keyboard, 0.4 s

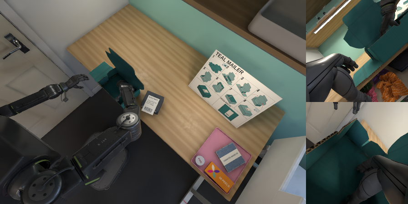R -205 923 430, 7 99 9, -62 -2 79, 77, tips 12 -7 104, 17 81 106, 3 83 105, -10 86 102, -23 85 87. L -466 894 464, 44 81 37, -62 58 -53, 69, tips 12 2 104, 18 -80 105, 4 -80 105, -10 -80 102, -23 -81 89. Base. Camera 1736, 1 94 34, 100 -1 0

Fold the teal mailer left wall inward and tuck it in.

R> x1 L> a3 f58 w3 i3 l4
